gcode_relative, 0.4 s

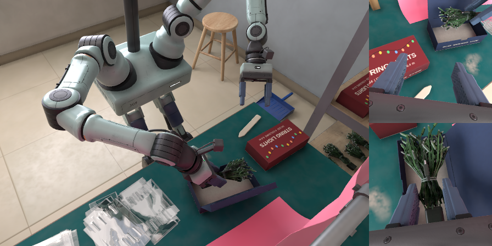R 508 -102 96, 26 57 -78, 95 -28 11, 38. L 405 142 171, 61 -52 -60, -65 -76 0, 70. Camera 763 -415 777, -53 40 -75, 60 80 0

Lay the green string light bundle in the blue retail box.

T1 G91 G1 X-1.0 Y5.0 Z-54.1 A-0.1 B0.0 C-0.6 S27.6
T2 G91 G1 X0.0 Y-0.1 Z0.0
